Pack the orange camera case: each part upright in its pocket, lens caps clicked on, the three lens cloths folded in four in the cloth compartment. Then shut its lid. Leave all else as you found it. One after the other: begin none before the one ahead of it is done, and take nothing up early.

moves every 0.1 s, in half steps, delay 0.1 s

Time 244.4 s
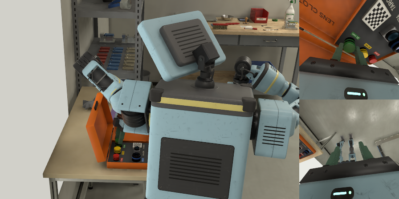C525 R605693643500600501598500481058e669672616 L468753667481598491543500409036e439642638

L500504500
hold
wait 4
L500502500
L500504500
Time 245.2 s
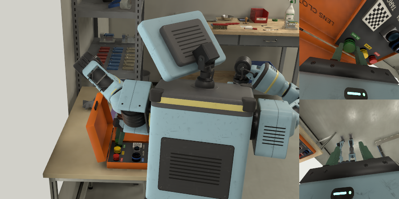C525 R605693643500600501598500481058e669672616 L468754667482598491542500409036e439643638

L500506500
L500506500
L500508500
L500510500
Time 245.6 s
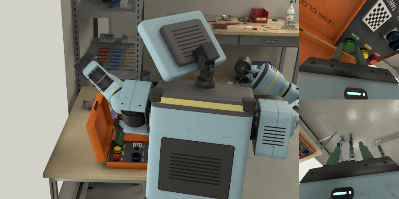C525 R605693643500600501598500481058e669672616 L468754667481598491542500409036e439643638

hold
L500510500
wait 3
L500508500
L500504500
L500500500
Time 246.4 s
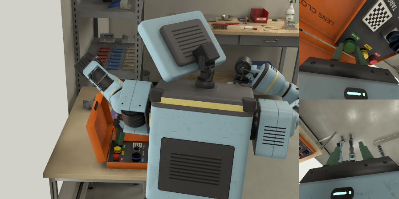C525 R605693643500600501598500481058e669672616 L468754667481598491542500409036e439643638

L500496500
L500494500
hold
hold
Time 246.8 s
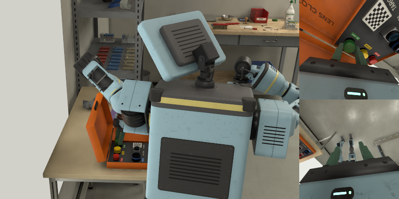C525 R605693643500600501598500481058e669672616 L468754667482598491542500409036e439643638

L500498500
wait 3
L500502500
L500504500
L500504500
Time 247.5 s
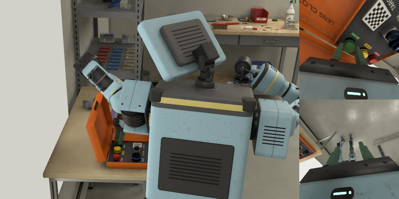C525 R605693643500600501598500481058e669672616 L468754667482598491542500409036e439642638

L500504500500500500510
L500502500500500500509
hold
hold
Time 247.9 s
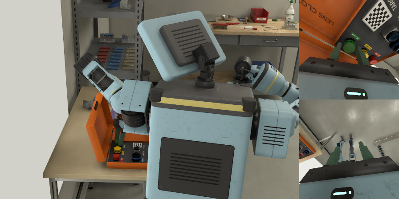C525 R605693643500600501598500481058e669672616 L468754667482598491542500409046e439643638

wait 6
L500492500
L501482499
L501466499e486488482
L503450500500504500500
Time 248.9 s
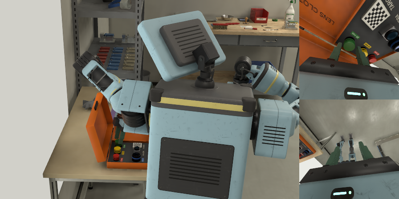C525 R605693643500600501598500481058e669672616 L468752666482598491542500409045e439642637

L510438498500514500500
L518434495499524499500
L524436495500530497500
L525442496500532497500
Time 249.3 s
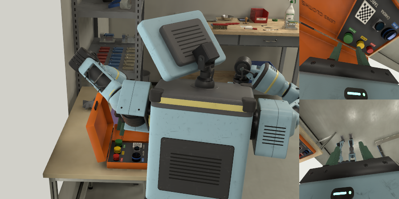C525 R605693643500600501598500481058e669672616 L471738666482598494531500405045e436636632

L525448496500532497500
L524452495499532499500
L524458495497532497500
L521462495497534497500
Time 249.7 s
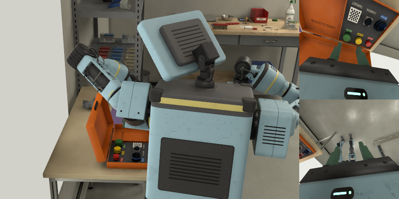C525 R605693643500600501598500481058e669672616 L476727665482598498507499400045e435631628

L520466496498534496500
L518470495498532496500
L518472495497532497500
L520474496496532496500
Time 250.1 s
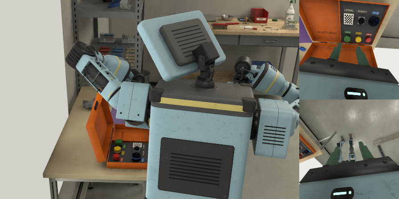C525 R605693643500600501598500481058e669672616 L480720664485599501482499402045e434628625

L520474496496532496500
L517476496497532497500
L515476495497534497500
L515478495497534494500
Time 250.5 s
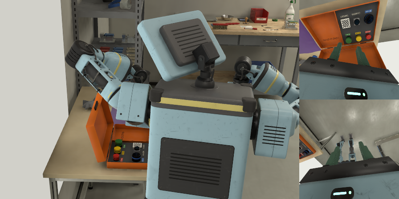C525 R605693643500600501598500481058e669672616 L485714664488599502458497409045e434626623

L518478495497532494500
L518478495496532496500
L515478495497532497500
L515478495497532497500
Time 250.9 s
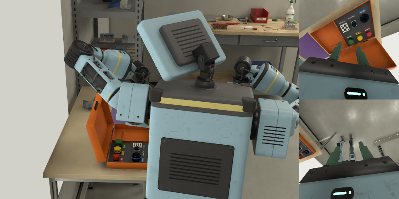C525 R605693643500600501598500481058e669672616 L488709663492600503437497422045e433626622

L517478494496534496500
L517480496496532496500
L517480496496532496500
L517480494497532497500e497504500
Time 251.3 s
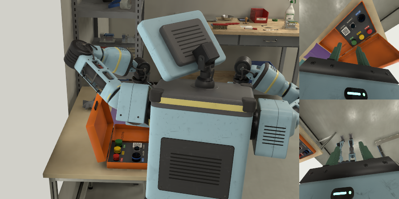C525 R605693643500600501598500481058e669672616 L492705662495600502420497440045e433625621

L517478494497532497500
L515480495496532496500
L514478497497530494500
L514482497498526496500
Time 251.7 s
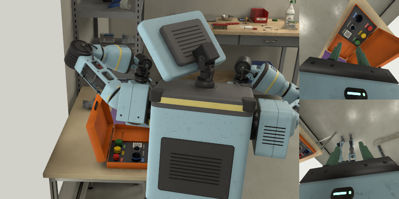C525 R605693643500600501598500481058e669672616 L495700661498600501408499462045e433625621

L511488497499520499500
L507492498499512499500
L501498499499506499500
hold
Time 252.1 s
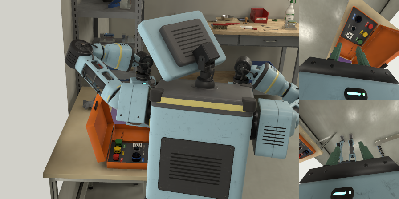C525 R605693643500600501598500481058e669672616 L497698660500600500403500474045e433625621

L500500500
hold
hold
hold
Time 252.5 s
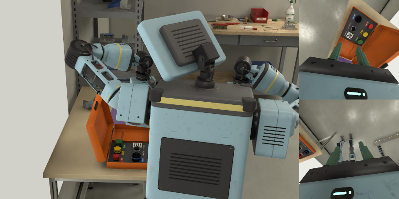C525 R605693643500600501598500481058e669672616 L497698660500600500403500474045e433625621

B500499501
B501498506
B503496512
B504493518
B506491524
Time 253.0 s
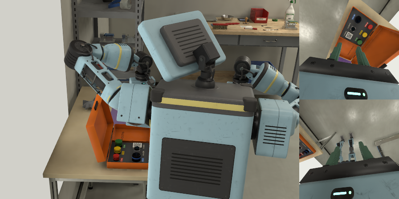C525 R604693644500600501599500483058e669672619 L496698659500600500404500473045e433625620

B507489531
B508487537
B510484543
B511482548
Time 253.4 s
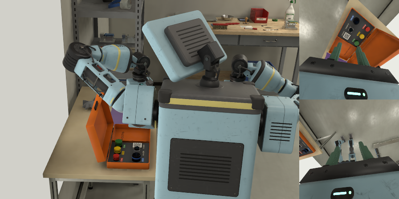C525 R602693649500600501600500490058e669672631 L494698657500600500406500466045e433625611

B512481553
B514479558
B515478563
B516476567
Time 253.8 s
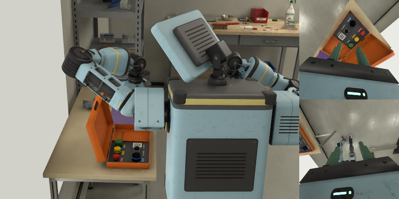C525 R597693661500600501600500507058e666672652 L488698649500600500413500450045e436625595

B517475570
B518474574
B518473577
B519472579
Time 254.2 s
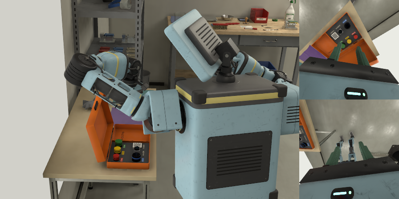C525 R587693673500600501596500528058e656672679 L483697639500600500426500433045e444625576

B520471582
B520471584
B521470586
B521469586
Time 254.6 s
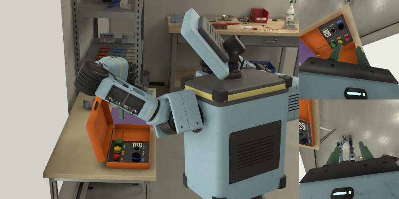C525 R572693685500600501586500550058e638672707 L480698627500600500444500417045e457625555

B521469585
B521470586
B521470585
B520471584
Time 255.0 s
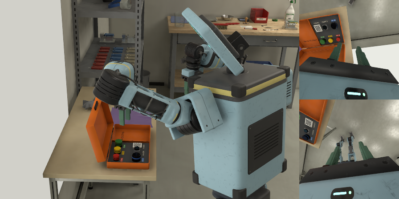C525 R555693693500600500570500571058e612672731 L480697613500600500467500405045e476625538

B520471582
B520472581
B519472578
B518473575
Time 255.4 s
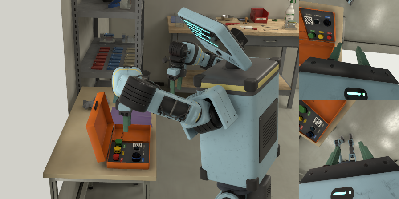C525 R536693696499600500551500586058e582672748 L484697600500600500492500400045e498625527

B517475571
B516476569
B515477564
B514479560
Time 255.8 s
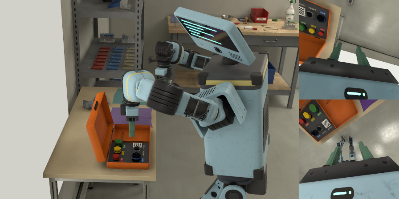C525 R519693695499600500531500595058e554672755 L489698590500600500514500401045e520625521

B513480555
B511482549
B510484544
B509486539
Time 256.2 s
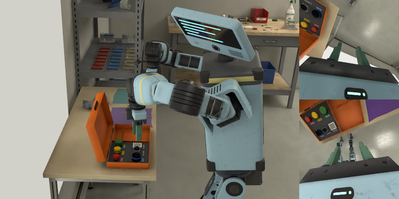C525 R507693692499600500514500599058e531672757 L495698583500600500530500405045e536625521

B508488533
B506491526
B504493520
B503495515
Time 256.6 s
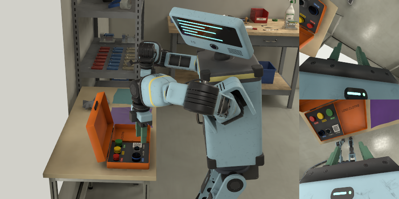C525 R500693689499600500505500600058e517672756 L498698580500600500539500408045e546625522

B502497508
hold
hold
hold
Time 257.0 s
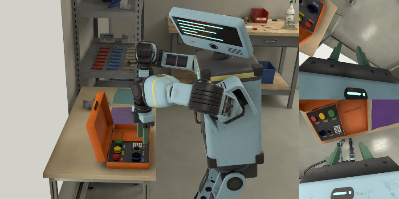C525 R498693688499600500501500600058e513672755 L500698579500600500542500409045e549625522

hold
hold
hold
R500506500 L500506500
R497520500500500497500e491520502 L499520498500500497500e491506502
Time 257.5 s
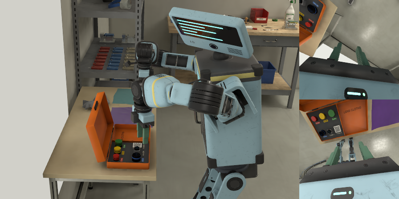C525 R498693688499600500502500600058e513672755 L500698579500600500542500409045e549625522

R497538500499500496500e478538501 L497538500499500496500e483520501
R498552501499500496500e471552505 L498550501e479540496
R500552500e472550506 L498552501500500500500e487546493
R502544499e475544504 L502546499e493548490
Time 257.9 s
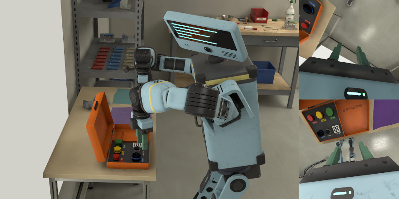C525 R497701688502600500502500600058e510679756 L499706579503600500542499409045e546630522

R502538499e477540503 L502540499e495548491
R500538500e478540501 L502538499e497548492
R501538502e480542500 L500538500e497550492
R501538502e483540501 L500538500e500550493
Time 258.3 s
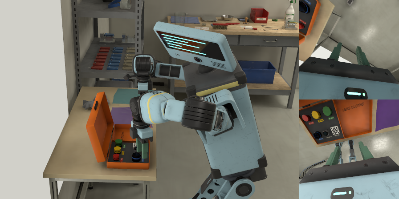C525 R498711687502600500501500600058e505689757 L500715578502600500542499409045e544640520

R500538500501500502500e484538499 L500538500500500503500e501548494
R500536500e484538499 L503536500e501546494
R502532499500500503500e486538498 L500534500e502544496
R502528499e486534498 L500528500e505544496
